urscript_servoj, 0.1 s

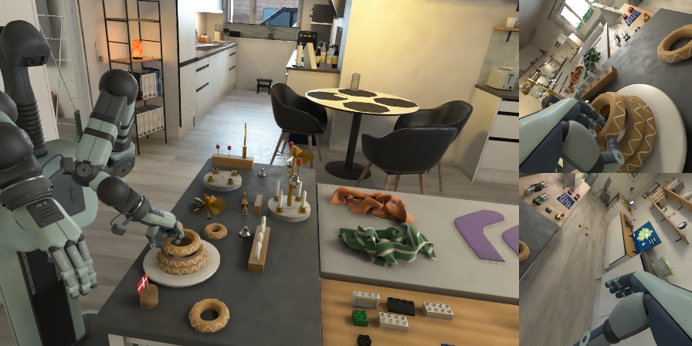R joints 151 27 59 87 71 -22 -32, 532 -180 245, 0 0 -100, 100 0 0, 81, tips 13 -10 103, 18 89 104, 3 90 105, -11 90 102. L joints 153 -6 52 125 68 -24 69, 406 123 59, 5 8 -100, -60 -79 -10, 10, tips 14 -23 91, 15 -53 93, 5 -38 52, -8 -36 47. Torso joints 567. Base. Camera 990 -383 616, -49 77 -41, 83 56 6
servoj([2.6403, 0.4749, 1.0216, 1.5257, 1.2419, -0.3884, -0.5592]) # right
rq_move(0) # right
set_thumb([0.013, -0.010, 0.103]) # right
set_index([0.018, 0.089, 0.104]) # right
set_middle([0.003, 0.090, 0.105]) # right
set_ring([-0.011, 0.090, 0.102]) # right
servoj([2.6727, -0.1127, 0.9036, 2.1825, 1.1843, -0.4193, 1.1996]) # left
rq_move(224) # left
set_thumb([0.014, -0.023, 0.091]) # left
set_index([0.015, -0.053, 0.093]) # left
set_middle([0.005, -0.038, 0.052]) # left
set_ring([-0.008, -0.036, 0.047]) # left
set_torso([0.567])
set_base([0.000, 0.000, 0.0000])

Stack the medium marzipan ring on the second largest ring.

servoj([2.6673, -0.1198, 0.9043, 2.1830, 1.1842, -0.4136, 1.2099]) # left
rq_move(255) # left
set_thumb([0.015, -0.030, 0.088]) # left
set_index([0.017, -0.042, 0.087]) # left
set_middle([0.005, -0.037, 0.053]) # left
set_ring([-0.008, -0.035, 0.048]) # left
